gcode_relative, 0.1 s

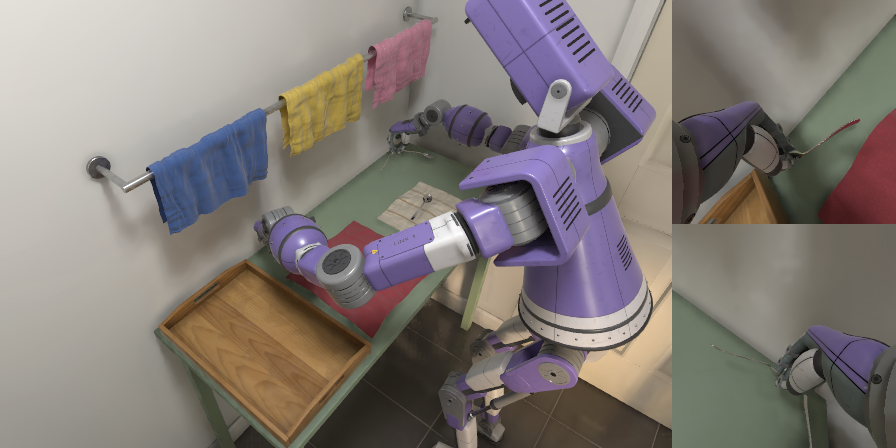R 626 -345 61, 12 1 -99, 99 8 12, 0, tips 15 40 124, 24 55 125, 6 57 125, -10 43 56. L 616 266 59, 5 -2 -100, -94 34 -5, 0, tips 15 -35 124, 23 -50 125, 6 -49 125, -10 -43 56. Base. Camera -116 832 972, 49 -55 -68, -76 -65 -2

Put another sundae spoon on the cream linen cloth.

T1 G91 G1 X-6.0 Y2.8 Z1.7 A0.2 B-0.5 C-0.5 S0.0
T2 G91 G1 X-3.4 Y-4.5 Z1.7 A-0.2 B0.4 C0.5 S0.0
